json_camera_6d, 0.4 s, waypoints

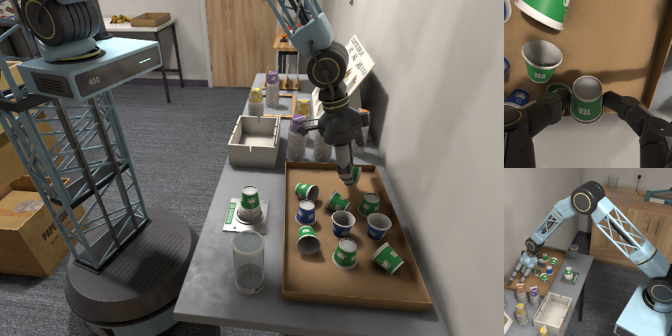R 250 5 788, 31 82 48, 28 -57 78, 38, tips 0 -33 176, 30 116 164, 0 28 178, -30 118 163. Base. Camera 1387, -2 -82 -58
{"arm": {"position": [0.250, 0.005, 0.788], "rotation": [-0.908, 0.105, 0.405, 0.280, -0.566, 0.775], "gripper": 0.038, "thumb": [0.000, -0.033, 0.176], "index": [0.030, 0.116, 0.164], "middle": [0.000, 0.028, 0.178], "ring": [-0.030, 0.118, 0.163]}, "base": [0.000, 0.000, 0.000]}

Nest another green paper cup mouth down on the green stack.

{"arm": {"position": [0.159, -0.004, 0.747], "rotation": [-0.982, -0.185, 0.036, 0.127, -0.511, 0.850], "gripper": 0.034, "thumb": [0.000, -0.032, 0.176], "index": [0.030, 0.115, 0.164], "middle": [0.000, 0.026, 0.177], "ring": [-0.030, 0.116, 0.164]}, "base": [0.000, 0.000, 0.000]}
